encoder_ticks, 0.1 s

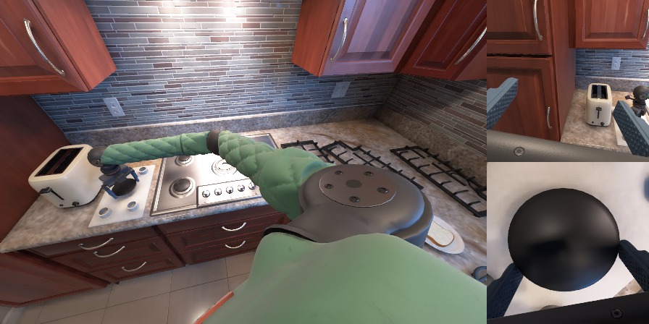R joints 68 20 -79 74 69 -86 -143, 891 -17 37, 0 0 -100, 26 -97 0, 110. L joints -8 56 53 129 -88 56 -21, 562 575 577, 91 -40 -7, -41 -88 -26, 110. Torso joints 854. Base. Head -47 44. Camera 119 -54 702, 49 -53 -69, -73 -69 1
2816,2279,1145,2892,2834,1068,426,110,1954,2681,2648,3518,1043,2688,1813,110,854,0,0,2048,1517,2543

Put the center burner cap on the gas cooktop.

2828,2284,1152,2908,2841,1052,433,100,1954,2680,2649,3519,1044,2689,1813,110,855,0,0,2048,1518,2543
